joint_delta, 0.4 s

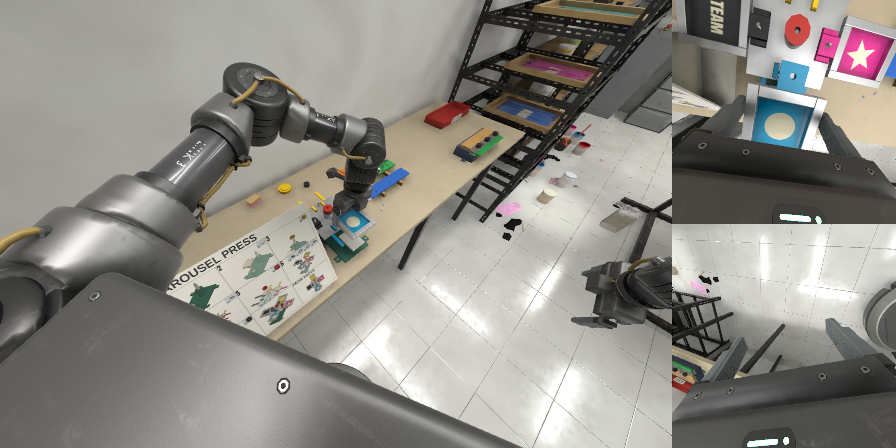R joints 103 63 -120 112 -64 -20 58, 505 -465 203, 31 -14 -94, -93 17 -33, 110. L joints 96 10 -118 81 -70 3 41, 583 150 173, 9 14 -99, 86 -51 0, 99. Torso joints 889. Base. Head 20 52. Camera 121 23 728, 58 21 -78, 34 -94 0

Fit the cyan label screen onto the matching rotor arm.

R500501500500501500499500 L447487485459529469485490 E499500
